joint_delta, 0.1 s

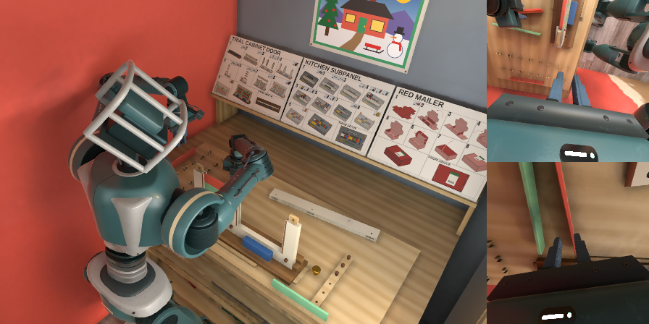R joints 91 -6 -118 53 109 -70 -142, 526 41 87, -3 0 -100, 29 -96 0, 24. L joints 111 42 -78 121 118 -103 -5, 322 136 365, 0 0 -100, -100 -1 0, 18. Torso joints 430. Base. Camera -441 -744 1154, 63 49 -61, 63 -77 3

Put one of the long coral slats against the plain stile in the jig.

R502501500501498502500500 L500501500500500500499500 B500500500
